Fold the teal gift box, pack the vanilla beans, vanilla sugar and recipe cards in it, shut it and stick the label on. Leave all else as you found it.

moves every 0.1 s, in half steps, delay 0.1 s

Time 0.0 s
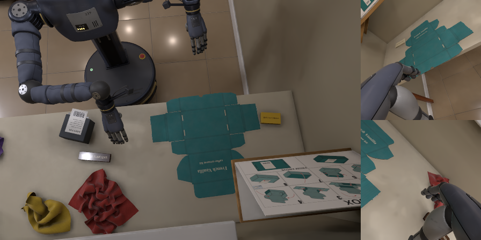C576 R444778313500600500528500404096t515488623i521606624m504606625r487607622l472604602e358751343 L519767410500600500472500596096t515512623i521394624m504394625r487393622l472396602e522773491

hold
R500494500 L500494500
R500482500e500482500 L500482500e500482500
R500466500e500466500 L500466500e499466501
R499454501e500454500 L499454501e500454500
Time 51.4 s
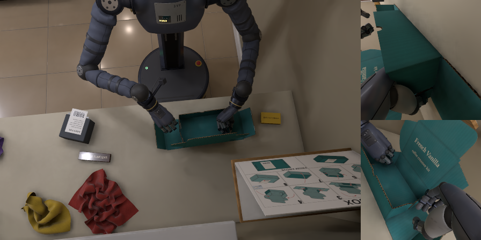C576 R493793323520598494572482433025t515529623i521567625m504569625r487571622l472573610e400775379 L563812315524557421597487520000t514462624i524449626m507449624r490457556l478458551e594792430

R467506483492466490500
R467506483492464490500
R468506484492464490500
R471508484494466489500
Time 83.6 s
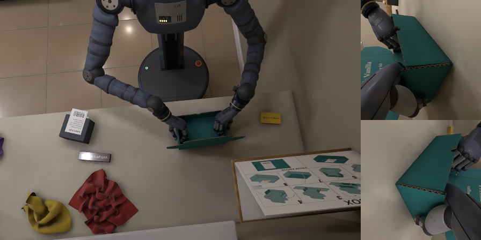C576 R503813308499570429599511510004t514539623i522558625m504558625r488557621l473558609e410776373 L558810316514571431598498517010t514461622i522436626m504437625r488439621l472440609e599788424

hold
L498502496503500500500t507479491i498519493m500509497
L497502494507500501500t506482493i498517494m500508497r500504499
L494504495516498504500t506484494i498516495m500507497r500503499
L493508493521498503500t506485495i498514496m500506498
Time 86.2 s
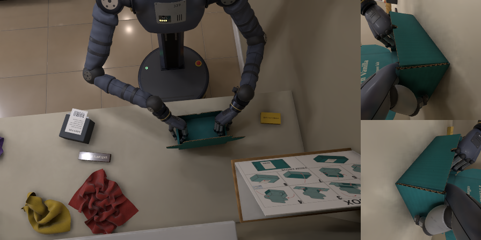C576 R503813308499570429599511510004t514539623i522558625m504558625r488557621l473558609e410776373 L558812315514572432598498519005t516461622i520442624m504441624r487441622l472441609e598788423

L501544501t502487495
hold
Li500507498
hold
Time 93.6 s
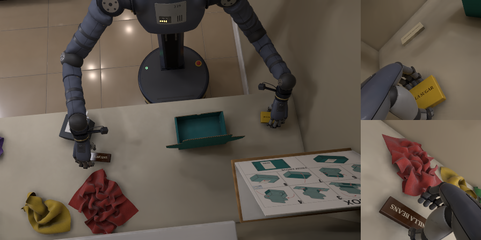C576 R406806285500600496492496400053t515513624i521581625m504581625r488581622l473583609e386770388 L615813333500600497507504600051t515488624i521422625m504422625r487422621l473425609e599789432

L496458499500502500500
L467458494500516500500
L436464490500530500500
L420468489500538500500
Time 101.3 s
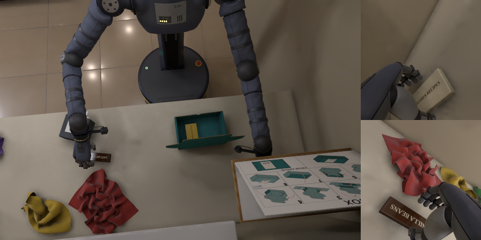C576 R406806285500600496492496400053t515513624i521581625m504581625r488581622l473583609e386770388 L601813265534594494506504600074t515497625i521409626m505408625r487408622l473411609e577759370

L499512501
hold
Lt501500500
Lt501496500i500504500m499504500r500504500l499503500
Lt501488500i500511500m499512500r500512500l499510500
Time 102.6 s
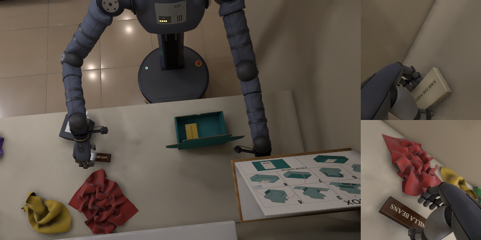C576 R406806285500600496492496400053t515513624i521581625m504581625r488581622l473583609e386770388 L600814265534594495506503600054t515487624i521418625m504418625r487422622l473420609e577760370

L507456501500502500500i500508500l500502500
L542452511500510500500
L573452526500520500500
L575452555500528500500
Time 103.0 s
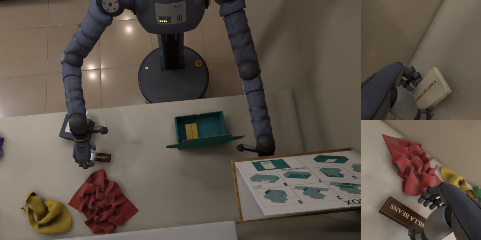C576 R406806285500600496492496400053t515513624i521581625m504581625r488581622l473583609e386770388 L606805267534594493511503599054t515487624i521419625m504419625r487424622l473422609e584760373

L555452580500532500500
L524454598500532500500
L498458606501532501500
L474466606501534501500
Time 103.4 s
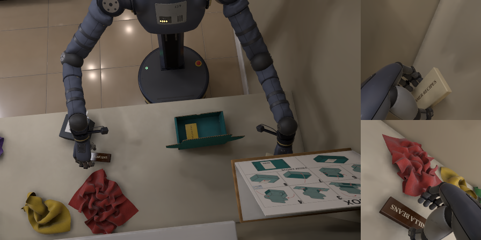C576 R406806285500600496492496400053t515513624i521581625m504581625r488581622l473583609e386770388 L615795284532594485534504594054t515487624i521419625m504419625r487424622l473422609e600769391

L459472604501534501500
L448478599501534501500
L439480593501534501500
L426484587503534503500
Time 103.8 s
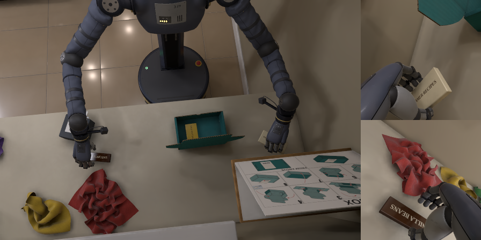C576 R406806285500600496492496400053t515513624i521581625m504581625r488581622l473583609e386770388 L605789305527593477556504583054t515487624i521419625m504419625r487424622l473422609e608774409

L417488579503536503500
L410492566501536501500
L402496554501538501500
L397502539501540501500
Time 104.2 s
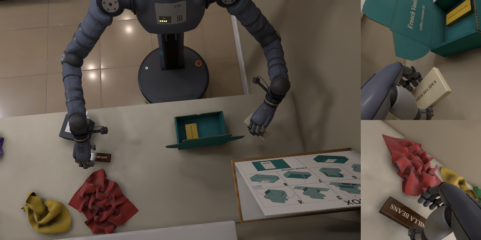C576 R406806285500600496492496400053t515513624i521581625m504581625r488581622l473583609e386770388 L587787320520593471576504565054t515487624i521419625m504419625r487424622l473422609e610776417

L394506525501540501500
L390508511501538501500e467516465
L389510496501538501500e457518452
L392514482501538501500
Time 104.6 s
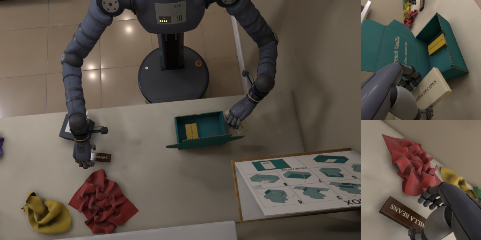C576 R406806285500600496492496400053t515513624i521581625m504581625r488581622l473583609e386770388 L564788324511594467591503540054t515487624i521419625m504419625r487424622l473422609e604780411

L397516473501536501500t499488499m501505500
L412514471501530501500
L434510475499522501500
L465506485499512501500
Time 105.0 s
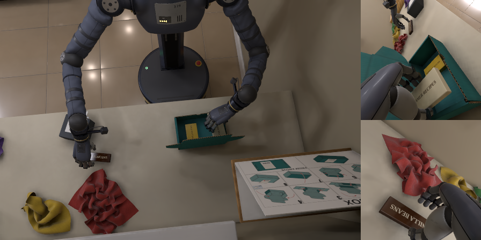C576 R406806285500600496492496400053t515513624i521581625m504581625r488581622l473583609e386770388 L543791319503594466598503517054t514487624i521419625m504418626r487424622l473422609e595780399

L490502496
L500498500
hold
hold
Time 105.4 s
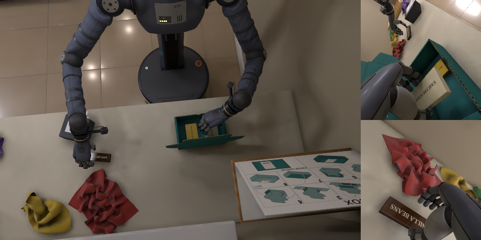C576 R406806285500600496492496400053t515513624i521581625m504581625r488581622l473583609e386770388 L541792317501594466599504514054t513487624i521419625m504418626r487424622l473422609e594780398

Lt502488499
hold
L501498501
hold
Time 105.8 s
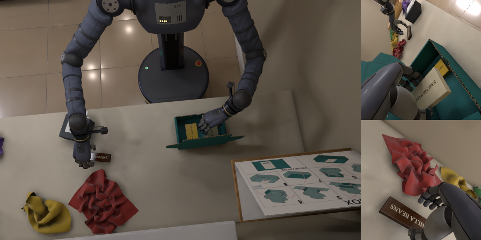C576 R406806285500600496492496400053t515513624i521581625m504581625r488581622l473583609e386770388 L540792317501594466599504514054t515488625i521419625m504419626r487424622l473422609e594780398

hold
hold
R506514503 L499542499
R510526504501502501500 L499584499500502500500
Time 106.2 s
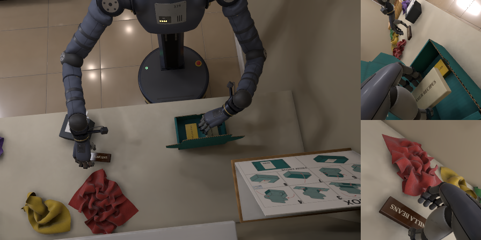C576 R406807286500600496492496400053t515513624i521581625m504581625r488581622l473583609e386771388 L540795317501594466599504514054t515488625i521419625m504419626r487424622l473422609e593781399

R509534502 L499596501
R503530500 L501580501
R499526501 L501556501
R499520501 L499534501
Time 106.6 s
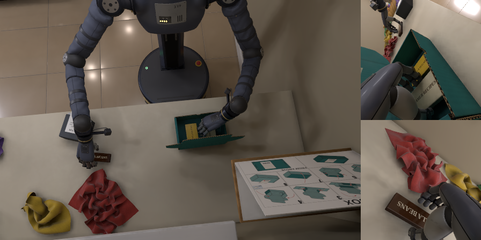C576 R407813286499600497491497400053t515513624i521581625m504581625r488581622l473583609e388773389 L541812317501594466599504513054t515488625i521419625m504419626r487424622l473422609e592785405

R501512501 L499514501
hold
R500500500
Rt500505500i500496500m500496500r500496500l500497500 Lt500491499i500505499m500504499
Rt500513500i500488500m500488500r500488500l500489500 L500500500t500497500i500502500m500501500
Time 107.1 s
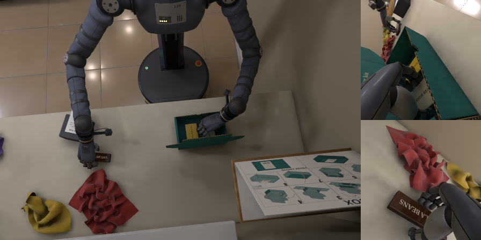C576 R407815286499600497491497400053t515513624i521581625m504581625r488581622l473583609e388774389 L540814317501594466599504513054t515488625i521419625m504419626r487424622l473422609e591786405

Rm500488500r500488500l500489500 Lt500501500i500499500m500499500r500499500l500499500
Rt500501500i500499500m500499500r500495500l500494500 Lt500502500i500498500m500498500r500497500l500497500
Rt500504499i500501500m500502500l500498500 Lt500503500i500497500m500496500r500496500l500496500
Rt500510498i500498499m500501499r500499500 Lt500504500i500496500m500495500r500495500l500495500
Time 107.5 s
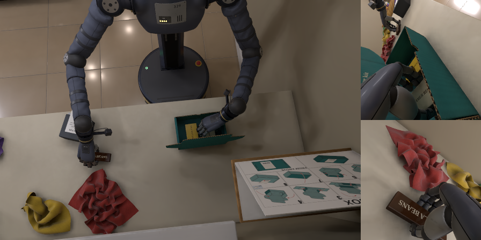C576 R407815286499600497491497400039t515519625i521573625m504573625r488572622l473573609e388774389 L540814317501594466599504513057t515490625i521417625m504417626r487423622l473421609e591786405

Rt501511498i500495499m500498499r500498499 Lt500507500i500494500m500494500r500488500l500491500
Rr500497499 Lt500505500
Rt500510498i500493499m500497499l500498500
Rm500497500 Ll500499500
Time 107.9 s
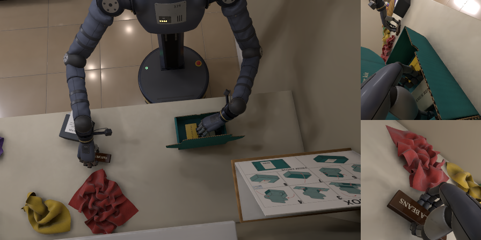C576 R407815286499600497491497400036t516522624i521573625m504573625r487572622l473572609e388774389 L540814317501594466599504513069t515496625i522412625m504411626r487411622l473411609e591786405

R500498500 L501496501l500498499
R500492500 L500476500
R500482500 L500450500e501492487
R500468500 L500422500
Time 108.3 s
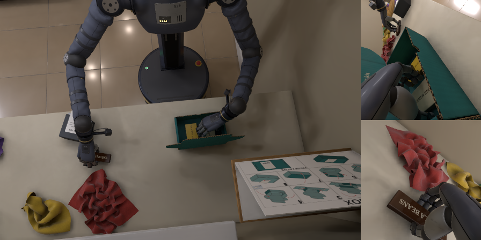C576 R407814286499600497491497400036t516522624i521573625m504573625r487572622l473570609e388773389 L540810317501594466599504513070t515496625i522411625m504411626r487410622l473409608e592785404

R507458501 L501410501r500501500l500500501
R543460509500496500500 L507432504500496503500t501496500i499503500m500501499
R582470520500492500500 L513466509499494507500t500498500i499501500
R605476528500490500500 L517484511496492510500t500496500i500502500m500501500
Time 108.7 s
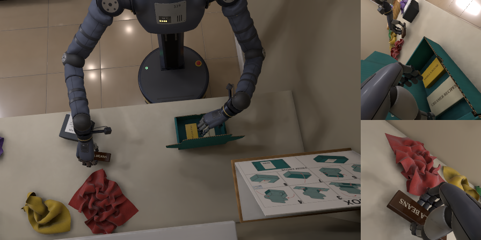C576 R413806287499600497493497400036t516522624i521573625m504573625r487572622l473570609e389773388 L541795318500594465599505515068t515495625i521412625m504411625r487411622l473409608e594782401

R607476528500490500500 L519486512496492513500t500501500i500499500
R605476528500492500500e528510482 L516486512495490514500t500501500
R602476528501492499500 L515486511496490516500
R603476529501492499500 L515486511495488517500
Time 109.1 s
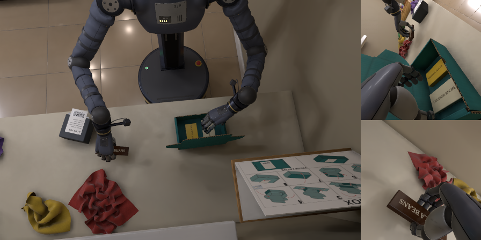C576 R436801293500600496499496400036t516522624i521573625m504573625r487572622l473570609e395776385 L544792320494592462597515521067t515494625i521412625m504412626r487411622l473409609e596784408

R603478529500492500500 L516488512494486519500
R605480531501492501500 L516490512494486519500
R605480528501492501500 L515490511492486520500
R605482528500494500500 L513490509493486523500
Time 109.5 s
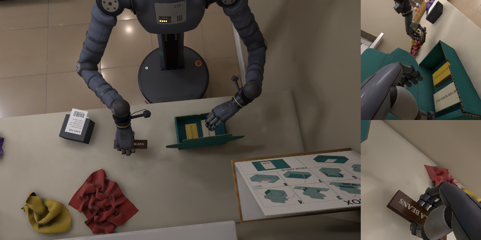C576 R458797300500600497505497400036t516522624i521573625m504573625r487572622l473570609e406779379 L547789322485589457591529529068t515495625i521412625m504412626r487411622l473409609e597787417

R605486528501494499500 L512492508494484524500
R606488526501494499500 L510492509494482524500
R606488524500496500500t498510498 L512494511493482526500
R606488524500496500500e572500474 L510496509491480527500e468530550
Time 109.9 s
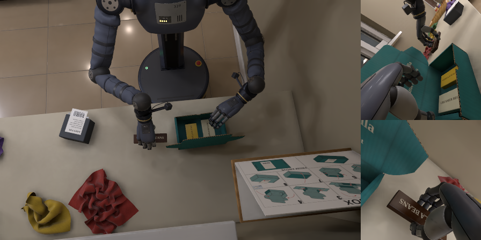C576 R480794306500600497509497400036t516522624i521573625m504573625r487572622l473570609e421781374 L550787324475583450580547538068t515495625i521412625m504412626r487411622l473409609e594791426

R606490524500496500500e571494473 L512498508490480529500e460532550
R603494521500496500500e559480468 L510498507490480529500
R600494518e561478472 L510498507491478530500
R596496517500498500500e569484481 L509500508491478530500
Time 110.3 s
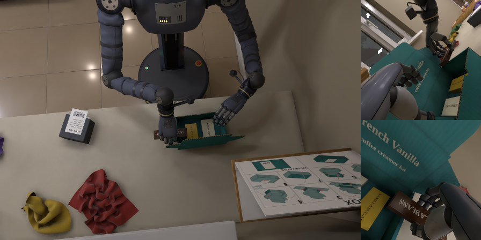C576 R503792310500600497512497401036t515522624i521572625m504573625r487572622l473570609e435778367 L552786325466573440562565544068t515495625i521412625m504412626r487411622l473409609e585797437

R593498517500496500500 L507500507491478530500
R588498516 L507500507490480529500
R584498512 L507500507490480529500
R570500510e550478489 L506502505493482526500
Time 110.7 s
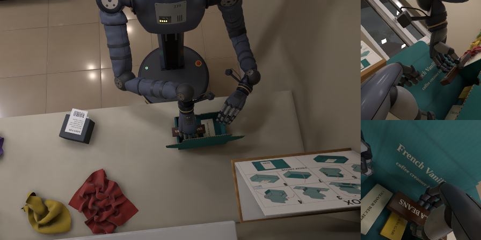C576 R522792314500600497513497401036t515522624i521572625m504573625r487572622l473570609e451775366 L553786326462560430538579547068t515495625i521412625m504412626r487411622l473409609e574801445

R553500508t500510498i499495499e529474483 L503500503494486519500e471506523
R527500503e512482490 L501500501498492509500
R510500501500498497500 L499500501
hold
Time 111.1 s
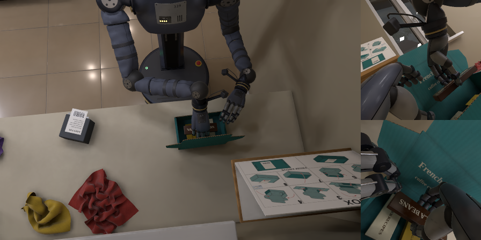C576 R532792315500600497513497401036t515522624i521572625m504573625r487572622l473570609e455771364 L554786327461553425525585547068t515495625i521412625m504412626r487411622l473409609e570802448

hold
hold
hold
R499526501e488498495 L517500502
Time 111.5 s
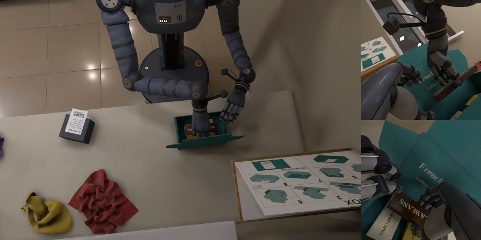C576 R532792315501600497514497401036t515522624i521572625m504573625r487572622l473570609e455771364 L554786327461553425525584547068t515495625i521412625m504412626r487411622l473409609e570802448

R499554501500502500500e481502497 L534500504
R497572500 L538500505
R500572500500500500500 L531500504
R499556501 L519500503
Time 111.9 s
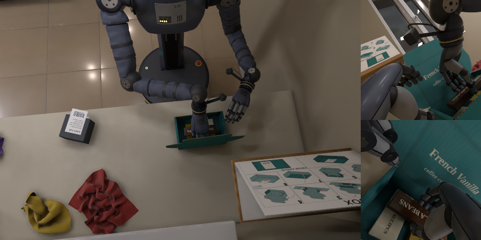C576 R532805315500600497513497401036t515522624i520572625m504573625r487572622l473570609e452774365 L561786328461554425525584547068t515495625i521412625m504412626r487411622l473409609e573801449

R499534501t501508499i500496500r500499500
R499516501t500503500i500499500m500499500 L500500500
Rt500499500i500501500m500501500r500501500l500501500
Rt499498500i500502500m500502500r500502500l500503500
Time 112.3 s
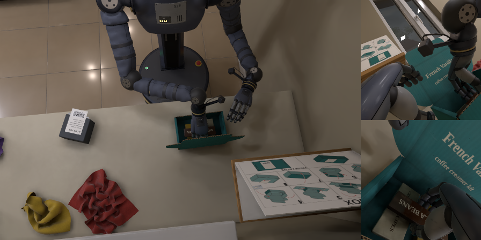C576 R532810316501600497513497401037t515521624i521573625m504573625r487572622l473570609e452776367 L562786328461554425525584548068t515495625i521412625m504412626r487411622l473409609e573801449

Rt500497500i500503500m500504500r500504500l500504500
Rt500496500i500504500m500505500r500505500l500505500
Rt500496500r500505500l500509500
Rl500507500
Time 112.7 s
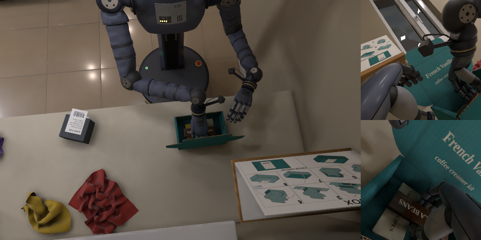C576 R532810315500600497513497401046t515517624i521577625m504578625r487578622l473577610e452776367 L562786328461554425525584548068t515495625i521412625m504412626r487411622l473409609e573801449

Rt500498500i500501500 L500500500499500501500
hold
R500496500
R500476500
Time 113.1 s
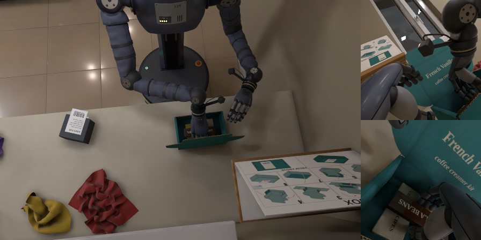C576 R532810315500600497513497401048t515515624i521578625m504579625r487579622l473581610e452776367 L562786328461553425524585547068t515495625i521412625m504412626r487411622l473409609e573801449

R500450500
R501422499e507470477
R501404499497500500500t500505500i500496500m500496500r500496500l500497500e504454466
R501390493484500499500t500513500i500488500m500488500r500488500l500490500e498450463 L494500500
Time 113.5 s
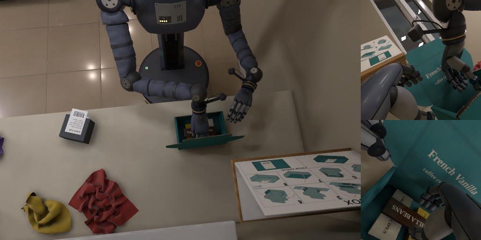C576 R532795315501600496513496401047t515516624i521578625m504578625r487578622l473581610e453770362 L562786328461553425524585547068t515495625i521412625m504412626r487411622l473409609e573801449

R498390487473500497500i500488500m500488500r500488500l500490500e494456471 L490500499
R497388486469500496500t500510500i500489500m500489500r500489500l500490500 L487498499
R497388486469500496500t500503499i500498499m500499499l500493500 L487498499
R498388487470500497500t500501500i500497500m500497500l500498500 L487500499
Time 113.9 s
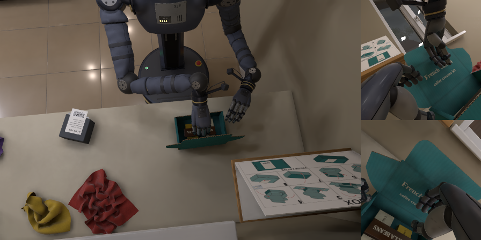C576 R531771312503597474513474404021t515529624i521564625m504565625r487565622l473568610e452761356 L559785328461553425524585547068t515495625i521412625m504412626r487411622l473409609e572801448

R499388486473500497500m500499500l500498500e503450476 L486500498
R500394476479500497500t501505499i500496500m500497500e506444476 L483500498
R500404459483500498500t500501500i500499500m500499500 L480500498
R503434446490500499500t500505499i500498499m500498499 L480500498
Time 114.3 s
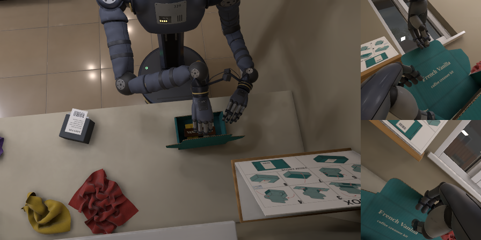C576 R532748305505591459512458410017t515531624i521562625m504564625r487564622l473566610e453750352 L556786327461553425524585547068t515495625i521412625m504412626r487411622l473409609e570802448

R504466442494500500500t500499501i500501500m501500500 L484500499
R504488463m500500501
R501496487m500501501 L497500500
hold
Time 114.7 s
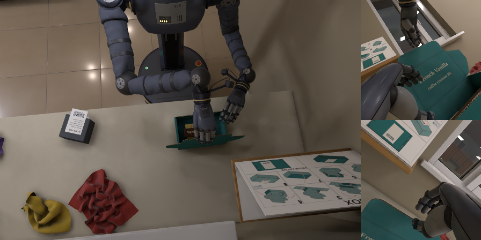C576 R532743297505590457512457411018t515530625i521563625m504564626r487564622l473566610e454746351 L554786327461553425524585547068t515495625i521412625m504412626r487411622l473409609e569802448

hold
R502520504t500503500i500497500m500497500r500497500l500497500 L501510499
R502538507t500505499i500498500m500498499r500494500l500493500 L503522500
R500540506t500504500i500497500m500496500r500497500l500496500 L501522501e502500507
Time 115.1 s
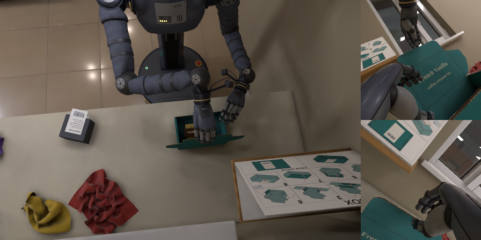C576 R532747298505590457512456411014t515532624i521561625m504562626r487561622l473563610e454749351 L554788327461553425524585547068t515495625i521412625m504412626r487411622l473409609e569802449

R499530501t500505500i500495500m500494500r500494500l500494500 L500514500e510498507
R500518500m500495500r500494500l500494500 L499510499e509498502
R500506500499500499500t500504500i500495500m500494500l500494500 L499508499t500506500
R499502501484500496500t500505500i500495500m500494500r500495500l500499499
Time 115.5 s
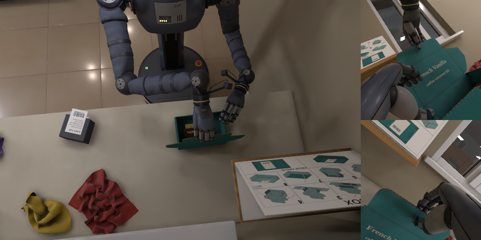C576 R532751299506590456512456411005t515536625i521556625m504556625r487555622l472557610e453751352 L554789328461553424524585547062t515489625i521412625m504412626r487411622l473409609e570802450

R497502506471500496500t500500499i500495500r501499499 Lt499509499
R498504514464500495500t500504498i500499499m500499499r501498499l501498499e473520505 Lt499510499
R497508521462500495500t501511496i500496498m500499498r501496499l500499500e473520505 Lt499511499
R495510526462500495500t501519494i500494497m500498498r500498499 Lt499512499
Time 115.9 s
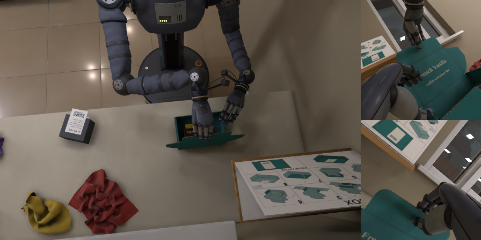C576 R532751301509576436510435425003t515536624i521554625m504553625r488554622l472556609e448755353 L554789327461553425524585547063t515490624i521412625m504412626r487411622l473409609e570802450

R496512529463500496500t502520493i500492497m500496498r500496498 Lt499513499
R497516527464500495500t501518494r501495498l500498500 Lt500514499
R497522527464500495500r501495498
R495530526464502495500l501497499 Lt500514499
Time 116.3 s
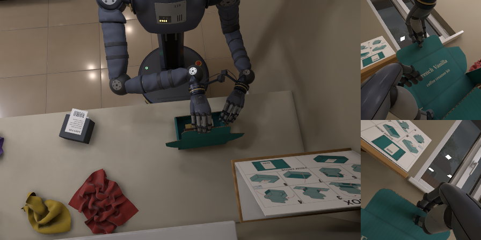C576 R531752307512556418508417445001t515538624i522554625m504554625r487555623l472557610e444761356 L554789327461553424524585547064t514491624i521412625m504412626r487411622l473409609e570802450

R497536524467502494500e491524513 Lt501514499
R498544517470500494500 Lt501515499
R499550507473500497500
R499554501476500497500t501513495m501493497r501494497l500498500 Lt502515499
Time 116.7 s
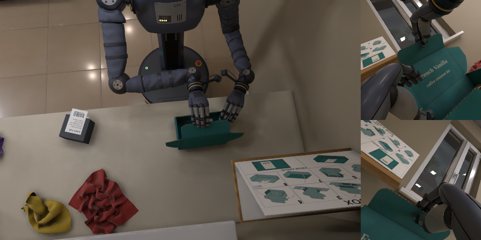C576 R531758312512534407505406466000t515541624i522554625m503554625r487555622l473556609e442766358 L554789328461552424524585546065t514492624i521412625m504412626r487411622l473409609e570802449

R500552497478500494500i499491496
R500548494483500495500 Lt502515498
R501546490486500498500m500495498r500498499 Lt502515498
R501542484490500499500e509508505
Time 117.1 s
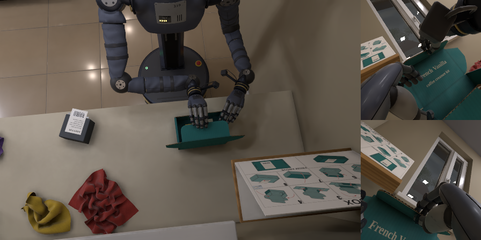C576 R531766312514519403503402481000t515539624i522552624m504553625r488552621l473555609e443770361 L554789327461552424524585547065t515492624i521412625m504412626r487411622l473409609e570802449

R502536483t501511496i499495498m500497498 Lt503515498
R501520493508502500500t500504499i500498500m500498500r501500500
R498504509520500502500t500500499i500501500m501499500r500501500l500501500
R497486521526500505500t500499500i500501500m501500500r500502500l500503500 L499504499t503513498
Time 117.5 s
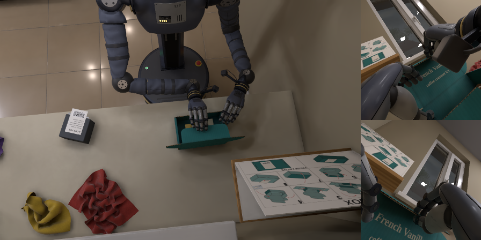C576 R531769312514522403503402478004t515537625i522555625m504556626r488554621l473555609e443771362 L554789327461552424524585547065t515492623i521412625m504412626r487411622l473409609e570802449

R496474529529500504500t500498499i500502499m500501499r500503500l500504500 L499496499t502516498
R496468531531502504500t500497500i500503499m500503499r500504500l500505500 L500484500t503513498
R493464531533500503500i500503500m500504499r500505500l500505500e497490494 L503476500503500500500t501503500i500504500m500504500r500504500l500505501
R482466519525498499500t500491500i500511500m500510499r500509500l500508500 L510474495512496508500t499488502i500512500m500512500r500512500l500514501
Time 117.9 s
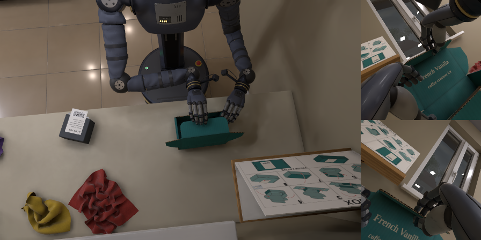C576 R529763319513543410506410458010t515534624i522559625m504559625r488558621l473561609e441770361 L554786327461553425524584548075t517503622i521413625m504413626r487412622l473410609e573801449

R467470500515498495500t500492500i499512500m500510500r500510500l500508500 L519474491522494517500t498484502i500512500m500512500r500512500
R458476489512498492500i499509500m500506500l499507500 L526476486529492521500t498487501i500512500m500512500r500512500l499510499
R458478486514496491500i499502500 L530476484529492521500t499491500i500511500m500511500r500511500l499509499
R460480485515496489500e455488496 L532478486529492521500t499490500i500505500m500506500r500505500l500504500
